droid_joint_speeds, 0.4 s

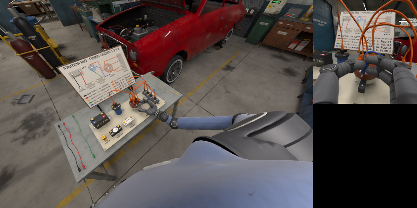R joints 12 50 -61 111 32 -3 128, 716 -156 986, 88 48 -2, 48 -88 0, 0, tips 0 -10 158, 15 11 159, -15 13 160. Torso joints 914. Base. Camera 123 -40 1723, 56 -26 -79, -43 -90 0

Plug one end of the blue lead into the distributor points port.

[0.03, -0.06, -0.03, -0.08, 0.04, 0.03, -0.01, 1.00, 0.000, 0.000, 0.000, 0.000, 0.000, 0.000, 0.000, 0.000, 0.000, 0.000, 0.000, 0.000, 0.000]
